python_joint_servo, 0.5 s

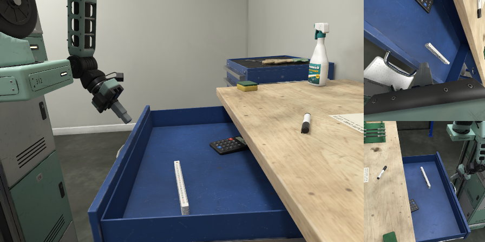R joints -77 54 15 125 -73 53 -76, 353 198 166, 60 -26 -76, 61 -45 64, 0. Torso joints 799. Camera 546 -582 395, -2 95 -30, 100 0 -7
arm.servo_j([-1.346, 0.947, 0.257, 2.189, -1.282, 0.919, -1.335])
arm.gripper.move(0.000)
torso.move(0.799)

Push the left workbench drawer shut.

arm.servo_j([-1.526, 1.314, 0.307, 1.770, -1.019, 1.272, -1.395])
